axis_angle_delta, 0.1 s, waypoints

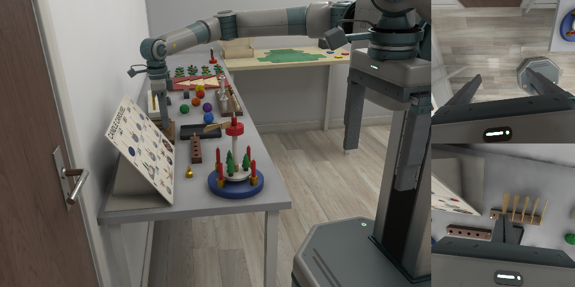R 689 -326 67, -5 1 -100, -14 -99 0, 2. L 414 441 260, 0 0 -100, 0 -100 0, 128. Base. Camera 766 892 541, -18 -89 -42, -97 22 -4

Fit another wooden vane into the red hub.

right position: -2.0 3.0 5.8; rotation: -0.49 0.87 0.01 0.6; gripper: 0.0
left position: 0.0 0.0 0.0; rotation: 0.34 -0.94 0.08 0.1
base: 0.1 0.0 0.0
